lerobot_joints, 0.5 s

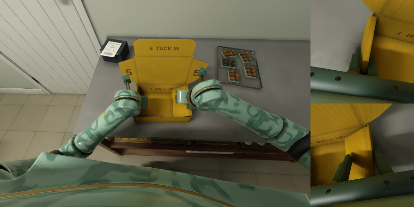R joints 50 31 -67 121 56 -103 96, 465 -72 61, 49 18 -85, 20 -98 -9, 49. L joints 16 16 -39 123 31 -117 87, 440 133 25, 54 7 -84, 13 -99 0, 9. Torso joints 278. Base. Head 8 61. Camera 155 9 535, 48 7 -87, 14 -99 0
{"right_j1.pos": 49.8, "right_j2.pos": 30.8, "right_j3.pos": -66.9, "right_j4.pos": 120.6, "right_j5.pos": 56.4, "right_j6.pos": -103.2, "right_j7.pos": 95.9, "right_grip.pos": 44, "left_j1.pos": 16.3, "left_j2.pos": 16.2, "left_j3.pos": -39.1, "left_j4.pos": 122.9, "left_j5.pos": 31.1, "left_j6.pos": -117.2, "left_j7.pos": 86.9, "left_grip.pos": 8, "t1.pos": 277.7, "forward.pos": 0.0, "left.pos": 0.0, "turn_left.pos": 0.0, "pan.pos": 8.1, "tilt.pos": 60.8}

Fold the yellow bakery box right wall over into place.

{"right_j1.pos": 47.4, "right_j2.pos": 24.4, "right_j3.pos": -71.5, "right_j4.pos": 113.9, "right_j5.pos": 48.8, "right_j6.pos": -116.8, "right_j7.pos": 105.2, "right_grip.pos": 27, "left_j1.pos": 16.4, "left_j2.pos": 16.9, "left_j3.pos": -39.7, "left_j4.pos": 122.3, "left_j5.pos": 30.5, "left_j6.pos": -115.2, "left_j7.pos": 86.7, "left_grip.pos": 0, "t1.pos": 277.0, "forward.pos": 0.0, "left.pos": -0.1, "turn_left.pos": 0.0, "pan.pos": 8.1, "tilt.pos": 60.8}
